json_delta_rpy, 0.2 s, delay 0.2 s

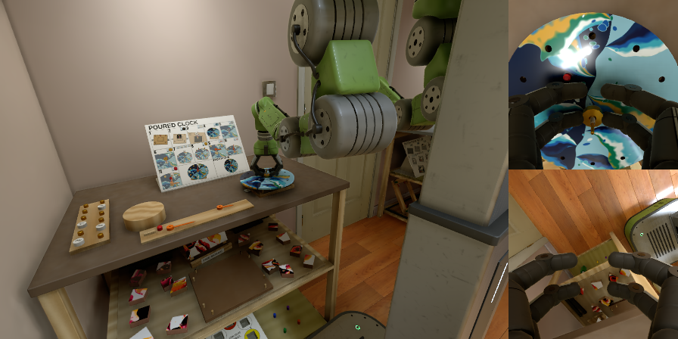R 369 -416 925, 0 0 -100, -86 51 0, 30, tips 18 -23 131, 18 23 131, -18 23 131, -18 -23 131. L 477 74 879, 6 -4 -100, -55 -83 0, 12, tips 18 14 130, 18 -14 130, -18 -18 132, -18 17 132. Base. Camera -230 537 1211, 81 -47 -34, -51 -86 -5

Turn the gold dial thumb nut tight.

{"left": {"position": {"x": -6.2, "y": -1.9, "z": -0.6}, "rotation": {"roll": -0.1, "pitch": 0.1, "yaw": -22.2}, "middle": {"middle_x": 0.0, "middle_y": 1.0, "middle_z": -1.1}, "ring": {"ring_x": 0.0, "ring_y": -0.9, "ring_z": -0.3}}}
